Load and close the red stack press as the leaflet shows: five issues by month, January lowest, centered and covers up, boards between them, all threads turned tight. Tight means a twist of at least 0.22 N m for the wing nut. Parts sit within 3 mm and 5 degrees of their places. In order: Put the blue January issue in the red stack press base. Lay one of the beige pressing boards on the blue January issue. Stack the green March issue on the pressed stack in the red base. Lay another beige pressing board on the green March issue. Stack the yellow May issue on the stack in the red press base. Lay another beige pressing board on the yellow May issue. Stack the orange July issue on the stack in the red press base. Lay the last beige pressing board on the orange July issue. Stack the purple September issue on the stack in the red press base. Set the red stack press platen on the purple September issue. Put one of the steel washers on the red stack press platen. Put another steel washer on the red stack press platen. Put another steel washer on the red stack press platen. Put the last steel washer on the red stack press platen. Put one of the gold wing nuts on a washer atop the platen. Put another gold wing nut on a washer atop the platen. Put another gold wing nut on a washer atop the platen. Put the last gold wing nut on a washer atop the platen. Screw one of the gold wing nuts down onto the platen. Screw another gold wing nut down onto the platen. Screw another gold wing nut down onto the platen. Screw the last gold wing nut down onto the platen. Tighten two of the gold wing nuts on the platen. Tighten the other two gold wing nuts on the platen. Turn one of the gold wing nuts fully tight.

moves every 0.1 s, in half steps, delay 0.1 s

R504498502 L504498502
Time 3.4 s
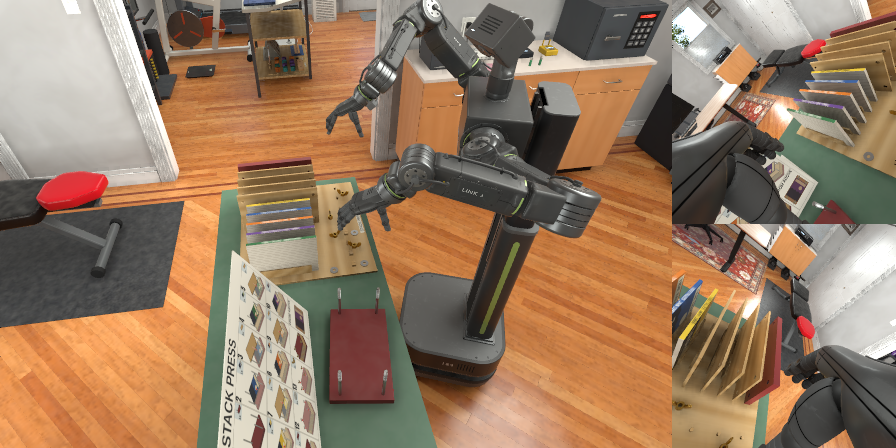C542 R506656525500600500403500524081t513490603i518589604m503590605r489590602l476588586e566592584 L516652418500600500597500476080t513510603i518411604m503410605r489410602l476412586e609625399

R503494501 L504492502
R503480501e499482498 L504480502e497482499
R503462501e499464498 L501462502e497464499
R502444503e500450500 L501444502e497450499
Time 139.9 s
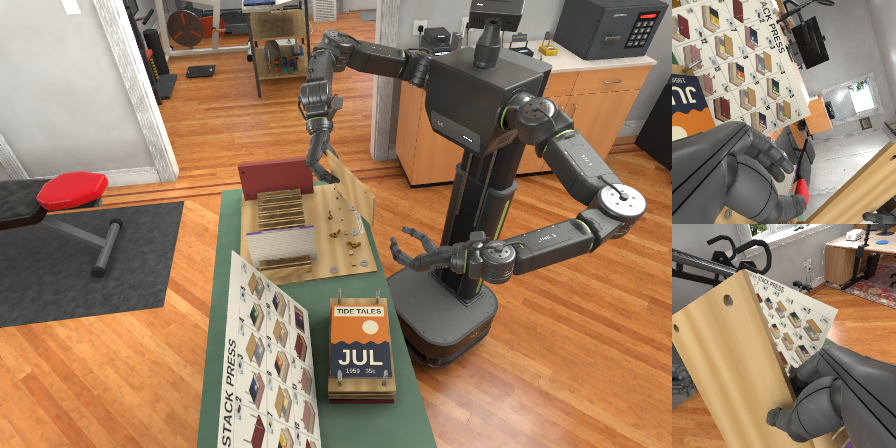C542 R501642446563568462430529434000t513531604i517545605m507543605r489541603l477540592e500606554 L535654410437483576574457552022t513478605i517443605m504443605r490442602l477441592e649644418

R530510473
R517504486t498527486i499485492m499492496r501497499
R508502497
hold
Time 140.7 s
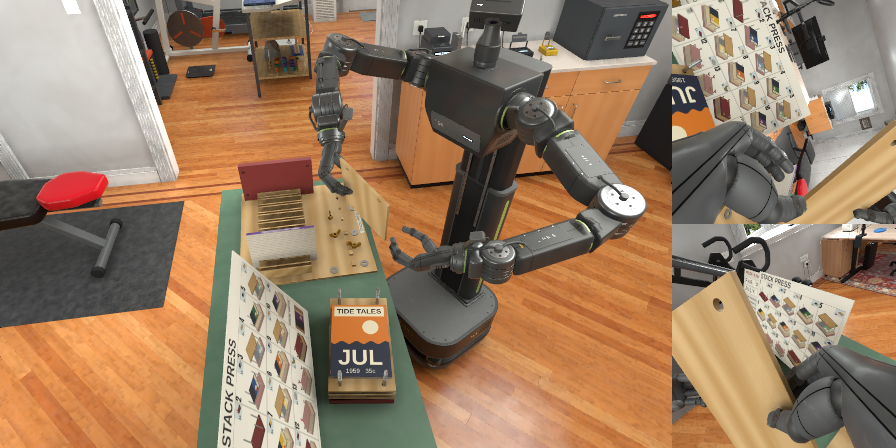C542 R507644439565564459429531437000t512531604i518544605m505543605r489542603l477540592e502607549 L535654410437483576574457552023t513478605i517443605m504442605r490442602l477441592e649644418

hold
R502498506t501527486r500498499 L501498504
hold
hold
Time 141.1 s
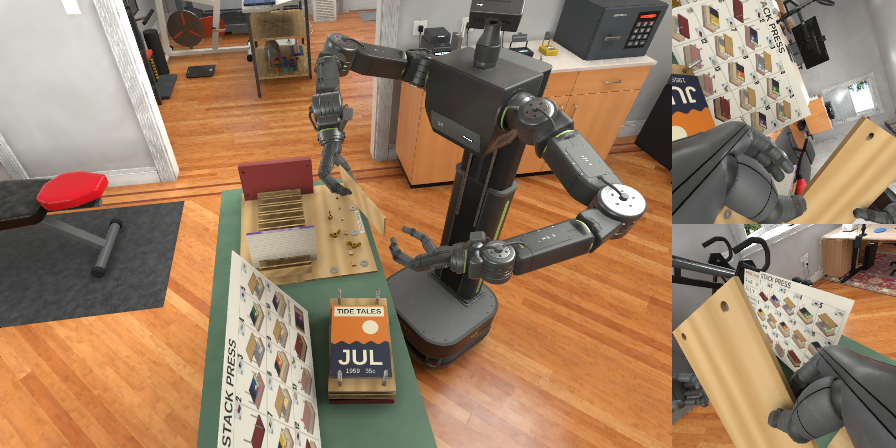C542 R507644440565564459429531437000t511531604i514545605m505543605r489540603l477540592e502607549 L535654410437483576574457552023t513478605i517443605m504442605r490442602l477441592e649644418

L501498504
hold
hold
L495504510504502502500
L489512519509502506500
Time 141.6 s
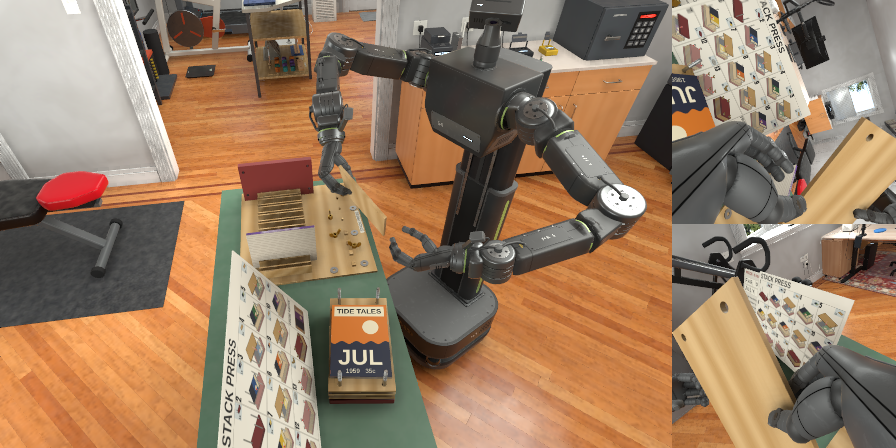C542 R508644440565564459429531437000t511531604i514545605m505543605r489540603l477540592e502607549 L535654410437483576574457552023t513478605i517443605m504442605r490442602l477441592e649644418

Rt501527487i502483492m499491495 L482520531515502509500
L475522538517500511500
L469512544514500507500
L467500545508500505500t500496500i500502500m500503500r500502500l500503500e476532504
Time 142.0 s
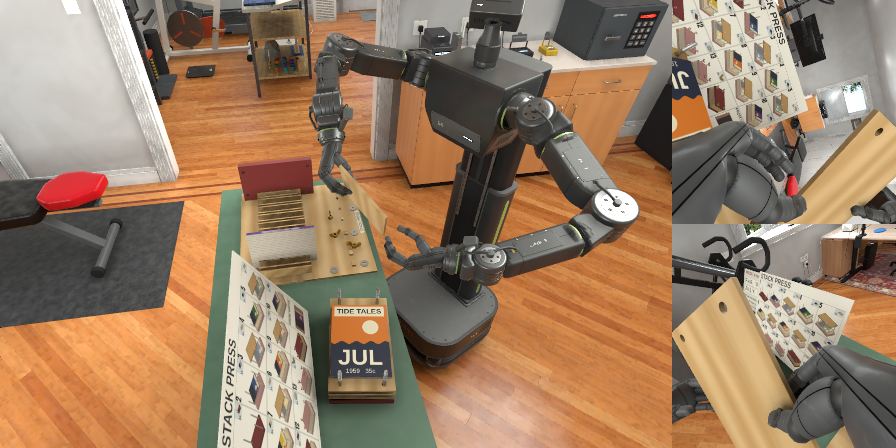C542 R508644440565564459429531437000t511531604i516545605m503543605r489541603l477540592e502607549 L532657414439474575576456548023t513478605i517443605m504442605r490442602l477441592e647648418

Ri500484492 L467488545504500502500i500504500m500505500r500504500l500505500
L467484545t500494500i500504500r500504500l500505500
L475484535t500494500i500504500m500505500r500504500l500506500
L483488525t500495500i500504500m500505500r500504500l500506500
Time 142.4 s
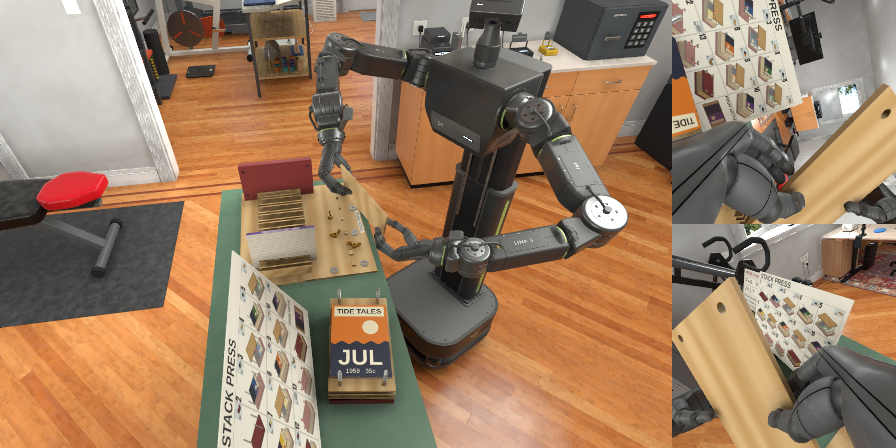C542 R508644440565564459429531437000t511531604i516545605m502543605r489541603l477540592e502606549 L526656421439470574577456546015t513474605i517446605m504446605r490445602l477445592e643652419

R501498504 L491492515t500495500i500504500m500505500r500504500l500506500
Lt500494500i500505500m500505500r500505500l500506500
Lt500494500i500505500m500505500r500505500l500506500
Lt500499499i500505500m500501500r500505500
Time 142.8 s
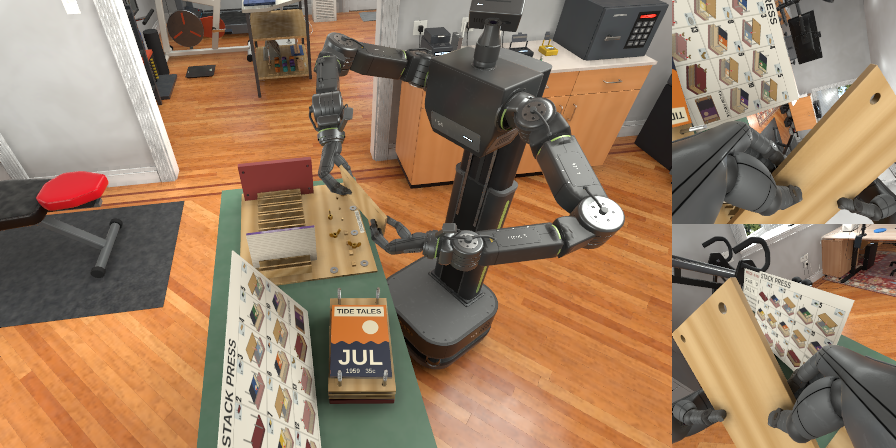C542 R507644440565564459429531437000t511531604i515545605m502543605r489540603l477540592e502606549 L524655424439470574577456546005t513469605i517450605m504452605r490450602l477452592e642652419

Lm500500499r500505500l500501499
Lt501484494i500505498m500504498r500506500l501502499
Lt503472488i500509495m500507497r500503499
Rt502527487 Lt504465482i499514493m500509496r501504498
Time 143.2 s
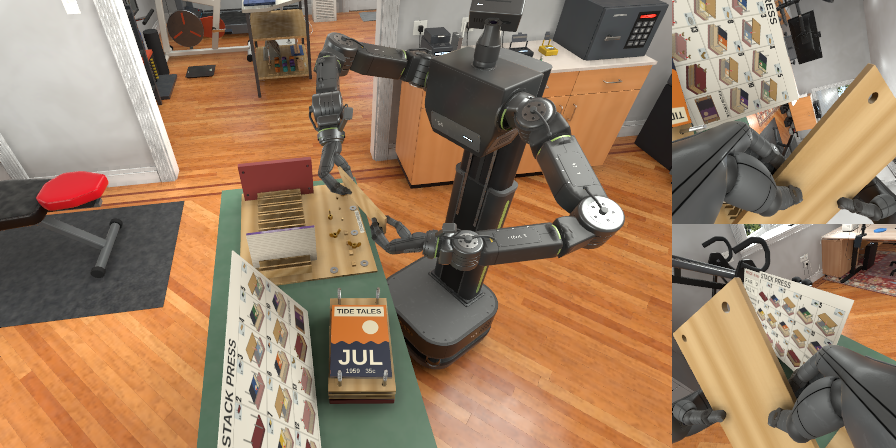C542 R507644440565564459429531437000t511531604i515546605m502543605r489540603l477540592e502606549 L524655424439470574577456546003t513469605i517454606m503453605r489455603l477455592e642652419

Lt504467483i499515493r501506497
Rt501526487i501481491r501499499 Li499517492r501505498
Lt503470484m502509495
hold
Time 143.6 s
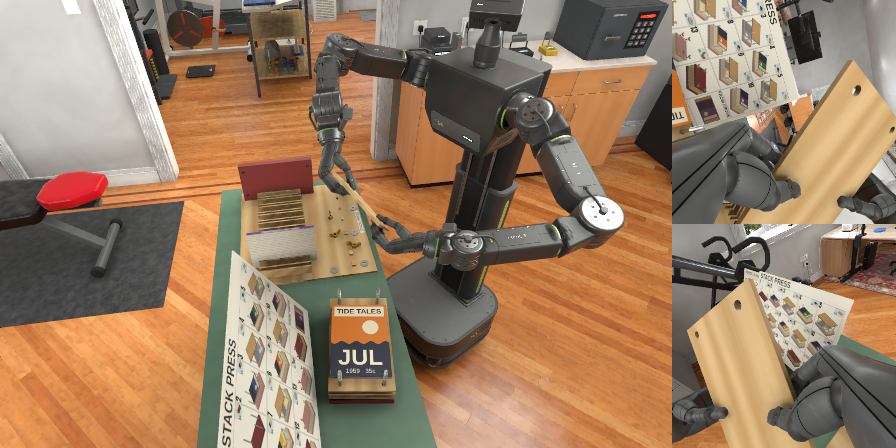C542 R507644440565564459429531437000t512532604i516547605m502543605r489539602l477540592e502606549 L524655424439470574577456546000t514465605i518452605m502454605r489455602l477456591e642652419

Rt499514495i500490496m501496498
Rt499500500i499500500m500501500
Rt499499500i499501500r499501500l500501500
Rt499499500i499502500m500502500r499502500l500502500
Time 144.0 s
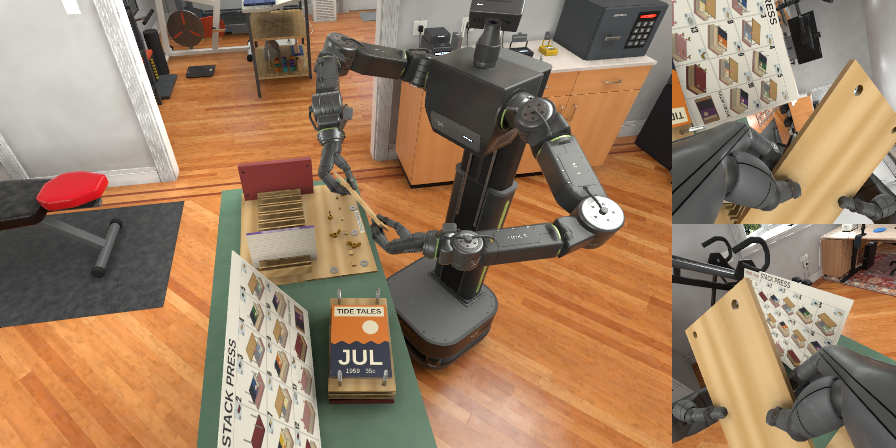C542 R507644440565564459429531437001t513531604i517547606m503543605r490539602l477540592e502606549 L524655424439470574577456546000t514465605i518452605m505454605r490455602l477456591e642652419

Rt499499500i499502500m500502500r500503500l500503500
Rt499498500i499502500m500503500r500504500l500504500
Rt500493499i500507499m500510500r500508500l499513501
Rt500494500i501507499r500512501
